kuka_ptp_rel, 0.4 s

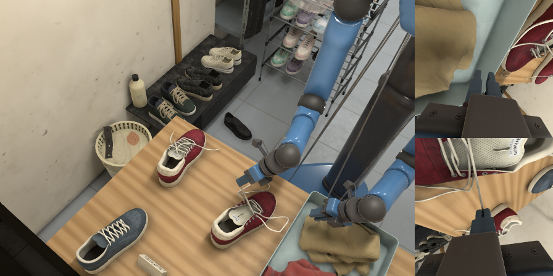R joints -28 19 92 -32 -97 -72, 582 -79 947, 42 -37 -83, 91 12 41, 2. L joints 8 -5 116 32 -101 33, 437 151 910, 20 -49 -85, 48 -71 52, 12. Torso joints 720. Base. Camera 1045 342 2039, -35 -47 -81, -82 57 2

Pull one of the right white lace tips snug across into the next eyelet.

R: PTP_REL {A1 9.77, A2 -4.96, A3 14.25, A4 1.39, A5 -6.31, A6 -9.36}
R: GRIP(0.0)
